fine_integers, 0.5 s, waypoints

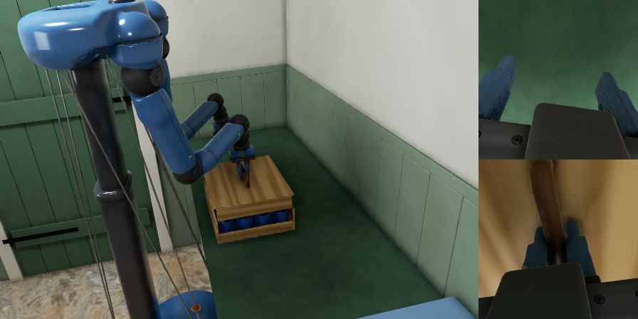R 364 114 183, 1 0 -100, 100 9 1, 20. L 339 445 185, 21 2 -98, -97 -8 -21, 90. Base. Camera 231 -1323 955, 7 90 -44, 99 -12 -8
36437,11404,18322,21176,23177,123,2010,33948,44529,18451,-21918,20090,-2093,8953,0,0,0

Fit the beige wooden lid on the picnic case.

36406,11452,17317,21177,23171,115,0,33927,44510,18471,-21916,20087,-2092,8953,-1,3,-2
